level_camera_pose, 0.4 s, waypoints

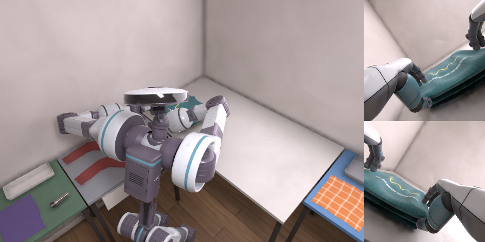R -81 1214 1327, 41 83 38, 61 -56 56, 51, tips 22 22 154, 30 94 155, 6 93 155. L -231 1213 1498, 41 83 38, -62 55 -56, 50, tips 21 -22 153, 30 -93 155, 6 -92 154. Base. Camera 1292, -3 66 75, 100 5 0
R480803582541583538561444556051t500500500i500500500m500500500 L442803624541583538438555444050t500500500i500500500m500500500 B500500500

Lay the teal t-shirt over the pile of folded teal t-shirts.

R479792580526594524569465563051i500499500m499500500 L441792624525594524431535437051t500499500i500499500m500498500
